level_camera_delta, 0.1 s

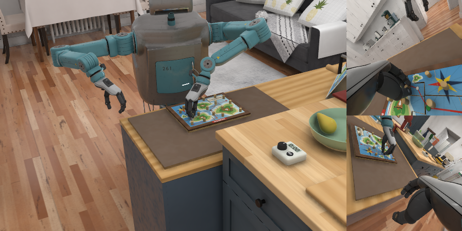R -298 849 1664, 0 100 0, 83 0 -55, 50, tips 15 14 124, 24 79 125, 7 80 125. L 28 923 1714, -6 100 -4, 53 7 85, 5, tips 14 -36 125, 24 -55 125, 6 -55 126. Base. Camera 968, -3 48 88, 100 6 0

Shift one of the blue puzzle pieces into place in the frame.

Rt500500500i500500500m500499500 L500501500500500500501t500501500i500499500m500499500
